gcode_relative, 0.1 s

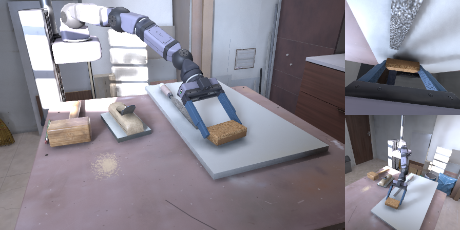R 444 -691 46, 17 -80 -58, 98 20 0, 109. Camera 106 -1276 402, 27 86 -43, 95 -31 -1

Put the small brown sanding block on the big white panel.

G91 G1 X0.1 Y0.0 Z-1.1 A0.0 B0.0 C0.0 S95.0
